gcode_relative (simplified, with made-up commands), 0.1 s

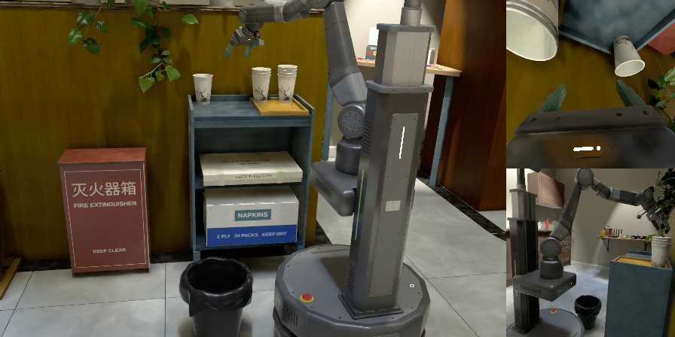R 660 311 984, 55 28 -78, -47 88 -1, 96. Base. Camera -1381 715 1229, 91 -22 -35, -22 -97 3

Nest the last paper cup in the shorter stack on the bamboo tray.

G91 G1 X2.4 Y22.5 Z-0.2 A0.4 B-0.4 C-1.8 S96.5
